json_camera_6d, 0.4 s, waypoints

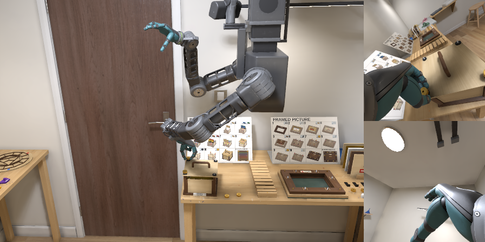R -121 -382 1490, -60 59 -54, -51 -81 -31, 96, tips 15 -12 123, 21 106 124, 4 106 125, -13 107 122. L 36 211 1855, 1 94 35, -99 7 -15, 20, tips 15 -30 124, 24 -62 124, 6 -70 125, -10 -43 56. Base. Camera 992, -3 -94 -35
{"right": {"position": [-0.121, -0.382, 1.490], "rotation": [0.616, -0.089, -0.782, -0.506, -0.806, -0.307], "gripper": 0.096, "thumb": [0.015, -0.012, 0.123], "index": [0.021, 0.106, 0.124], "middle": [0.004, 0.106, 0.125], "ring": [-0.013, 0.107, 0.122]}, "left": {"position": [0.036, 0.211, 1.855], "rotation": [0.165, 0.344, -0.924, -0.986, 0.069, -0.151], "gripper": 0.020, "thumb": [0.015, -0.030, 0.124], "index": [0.024, -0.062, 0.124], "middle": [0.006, -0.070, 0.125], "ring": [-0.010, -0.043, 0.056]}, "base": [0.000, 0.000, 0.000]}

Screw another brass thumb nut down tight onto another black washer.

{"right": {"position": [-0.121, -0.382, 1.490], "rotation": [0.616, -0.089, -0.783, -0.506, -0.806, -0.307], "gripper": 0.096, "thumb": [0.015, -0.012, 0.123], "index": [0.021, 0.106, 0.124], "middle": [0.004, 0.106, 0.125], "ring": [-0.013, 0.107, 0.122]}, "left": {"position": [0.038, 0.211, 1.855], "rotation": [0.875, 0.154, -0.460, -0.484, 0.318, -0.815], "gripper": 0.021, "thumb": [0.015, -0.029, 0.124], "index": [0.023, -0.062, 0.124], "middle": [0.006, -0.068, 0.125], "ring": [-0.010, -0.042, 0.056]}, "base": [0.000, 0.000, 0.000]}
